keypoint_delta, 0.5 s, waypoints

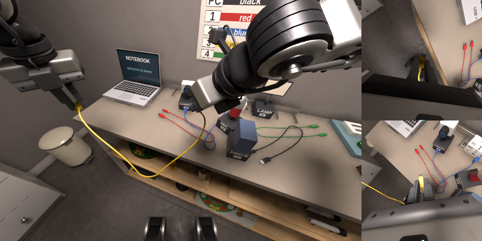R 44 204 253, -32 82 48, 84 0 55, 11. L -279 201 258, -6 99 11, 87 0 49, 15. Base. Head 0 46. Camera 422, 0 72 70, 100 0 0

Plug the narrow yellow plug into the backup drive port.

R501500500509500506489500494 L500500500488500493514500507 B500500403 E499500
